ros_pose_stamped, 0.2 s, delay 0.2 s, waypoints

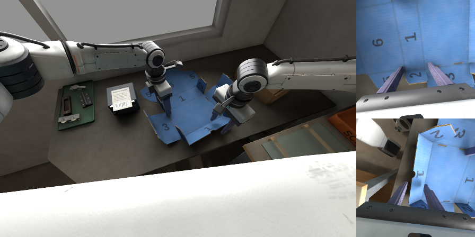R 377 -202 792, 5 2 -100, 91 41 6, 57. L 520 16 765, 2 -4 -100, -92 -40 0, 87. Base. Head -7 59. Camera 136 -8 1266, 52 -6 -85, -12 -99 0
right_pose: {position: {x: 0.3770, y: -0.2019, z: 0.7922}, orientation: {x: 0.545, y: 0.838, z: 0.025, w: 0.016}}
right_gripper: {position: 0.0572}
left_pose: {position: {x: 0.5196, y: 0.0162, z: 0.7653}, orientation: {x: 0.837, y: -0.547, z: 0.019, w: 0.013}}
left_gripper: {position: 0.0867}
base: {forward: 0.0000, left: 0.0000, turn_left: 0.000}
head: {pan: -0.116, tilt: 1.025}

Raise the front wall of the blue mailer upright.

right_pose: {position: {x: 0.4029, y: -0.1949, z: 0.8072}, orientation: {x: 0.546, y: 0.837, z: 0.026, w: 0.018}}
right_gripper: {position: 0.0261}
left_pose: {position: {x: 0.5196, y: 0.0159, z: 0.7579}, orientation: {x: 0.837, y: -0.546, z: 0.021, w: 0.012}}
